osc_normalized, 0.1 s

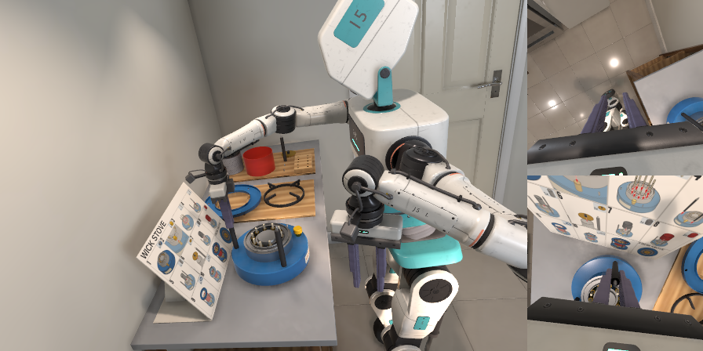R 587 0 173, 0 0 -100, 3 -100 0, 17. L 220 420 257, 0 0 -100, 92 -39 0, 37. Base. Camera 335 972 829, 10 -89 -45, -98 -2 -18

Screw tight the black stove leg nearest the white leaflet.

[-0.002, 0.000, -0.001, 0.000, 0.000, -0.337, 0.88, 0.000, 0.000, 0.000, 0.000, 0.000, 0.000, 0.42, 0.000, 0.000, 0.000]
